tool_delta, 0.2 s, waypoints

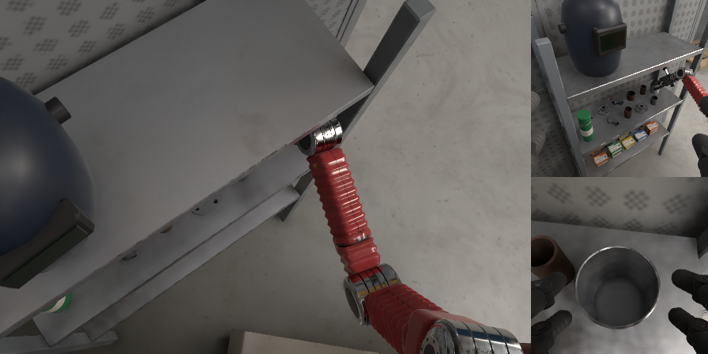R 87 1116 474, -47 75 47, 71 0 71, 86, tips 18 -51 147, 18 51 146, -18 51 146, -18 -51 146. L -157 539 -332, -5 37 93, 100 0 5, 126, tips 18 74 147, 18 -74 147, -18 -74 147, -18 74 147. Camera 1197, 9 96 28, 100 -10 0

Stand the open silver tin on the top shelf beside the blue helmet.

R496498517501501500499t500500500i500500500m500500500r500500500 L500500500
